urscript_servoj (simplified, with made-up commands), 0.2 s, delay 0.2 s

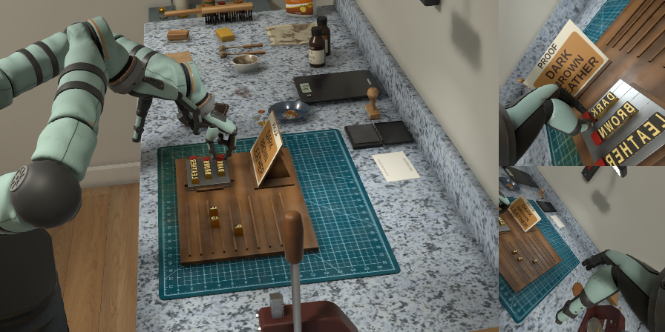R joints 115 84 -60 120 134 -115 103, 419 -207 326, 0 0 -100, 100 0 0, 81, tips 13 -10 103, 18 89 104, 3 90 105. L joints 91 59 -83 92 95 -74 70, 584 178 50, -17 6 -98, -97 15 18, 4, tips 12 -28 104, 13 -51 105, 6 -38 53. Torso joints 238. Base. Camera 260 -1457 952, 20 85 -49, 96 -27 -6
right: servoj([2.0013, 1.4577, -1.0407, 2.0965, 2.3332, -2.0069, 1.7932])
right: rq_move(0)
right: set_thumb([0.013, -0.010, 0.103])
right: set_index([0.018, 0.089, 0.104])
right: set_middle([0.003, 0.090, 0.105])
left: servoj([1.5969, 1.0211, -1.4417, 1.6084, 1.6601, -1.2886, 1.2247])
left: rq_move(243)
left: set_thumb([0.012, -0.028, 0.104])
left: set_index([0.013, -0.051, 0.105])
left: set_middle([0.006, -0.038, 0.053])
set_torso([0.238])
set_base([0.000, 0.000, 0.0000])

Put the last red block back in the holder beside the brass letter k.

left: servoj([1.5904, 1.0157, -1.4426, 1.6020, 1.6524, -1.2821, 1.2218])
left: rq_move(255)
left: set_thumb([0.014, -0.042, 0.099])
left: set_index([0.015, -0.039, 0.101])
set_base([0.000, 0.000, 0.0001])
